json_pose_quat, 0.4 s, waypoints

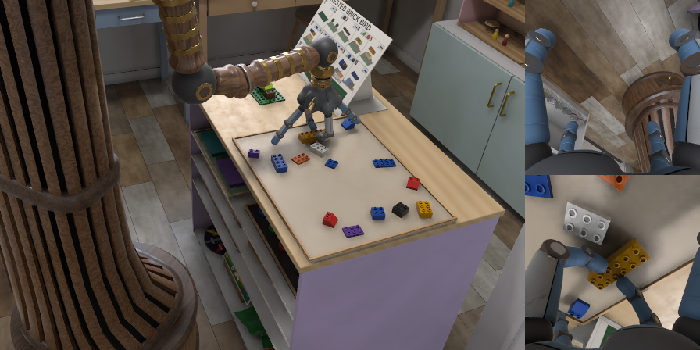R 538 -460 803, 4 -3 -100, 64 77 0, 26, tips 0 -23 162, 143 0 160, 0 22 162, -143 0 161. L 429 493 640, 0 0 -100, 85 -53 0, 195, tips 0 110 179, 110 0 179, 0 -110 179, -110 0 179. Base. Camera -848 -930 1787, 71 33 -62, 46 -89 5
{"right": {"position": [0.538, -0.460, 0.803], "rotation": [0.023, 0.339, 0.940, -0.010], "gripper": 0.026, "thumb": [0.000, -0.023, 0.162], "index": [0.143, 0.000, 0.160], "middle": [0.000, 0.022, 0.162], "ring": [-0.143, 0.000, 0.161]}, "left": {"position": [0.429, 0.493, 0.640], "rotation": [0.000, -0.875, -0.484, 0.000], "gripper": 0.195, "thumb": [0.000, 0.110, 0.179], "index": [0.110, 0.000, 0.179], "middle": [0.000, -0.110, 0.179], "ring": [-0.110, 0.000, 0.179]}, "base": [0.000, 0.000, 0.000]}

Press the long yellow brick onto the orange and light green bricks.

{"right": {"position": [0.539, -0.459, 0.816], "rotation": [0.024, 0.343, 0.939, -0.010], "gripper": 0.010, "thumb": [0.000, -0.015, 0.159], "index": [0.134, 0.000, 0.167], "middle": [0.000, 0.011, 0.156], "ring": [-0.134, 0.000, 0.166]}, "base": [0.000, 0.000, 0.001]}
